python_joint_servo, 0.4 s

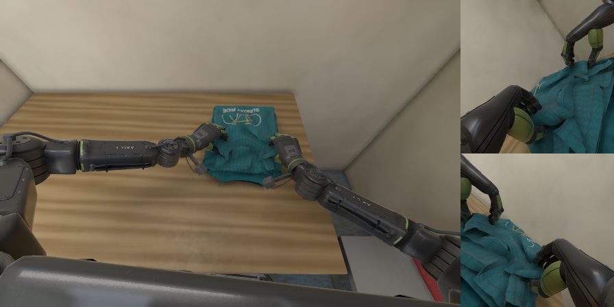R joints 29 42 -63 111 -20 -45 74, 513 -106 80, 53 16 -83, 80 23 55, 30, tips 15 23 124, 21 68 125, 4 69 125, -12 69 121, -27 71 109. L joints 65 46 -102 101 -24 -24 100, 530 87 74, 40 -30 -87, -70 51 -50, 31, tips 15 -23 125, 21 -69 126, 4 -68 126, -13 -68 122, -27 -72 109. Torso joints 467. Base. Head 6 54. Camera 95 7 625, 58 6 -81, 10 -100 0
right.servo_j([0.509, 0.740, -1.101, 1.946, -0.354, -0.785, 1.288])
right.gripper.move(0.030)
right.move_thumb(0.015, 0.023, 0.124)
right.move_index(0.021, 0.068, 0.125)
right.move_middle(0.004, 0.069, 0.125)
right.move_ring(-0.012, 0.069, 0.121)
right.move_little(-0.027, 0.071, 0.109)
left.servo_j([1.130, 0.810, -1.776, 1.771, -0.427, -0.414, 1.746])
left.gripper.move(0.031)
left.move_thumb(0.015, -0.023, 0.125)
left.move_index(0.021, -0.069, 0.126)
left.move_middle(0.004, -0.068, 0.126)
left.move_ring(-0.013, -0.068, 0.122)
left.move_little(-0.027, -0.072, 0.109)
torso.move(0.467)
base.move(0.000, 0.000, 0.000)
head.move(0.098, 0.950)

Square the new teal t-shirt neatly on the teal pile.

right.gripper.move(0.017)
right.move_thumb(0.015, 0.030, 0.124)
right.move_index(0.021, 0.060, 0.125)
right.move_middle(0.004, 0.060, 0.125)
right.move_ring(-0.012, 0.061, 0.122)
right.move_little(-0.028, 0.063, 0.109)
left.gripper.move(0.014)
left.move_thumb(0.015, -0.031, 0.124)
left.move_index(0.021, -0.060, 0.125)
left.move_middle(0.004, -0.058, 0.125)
left.move_ring(-0.013, -0.058, 0.122)
left.move_little(-0.028, -0.063, 0.109)
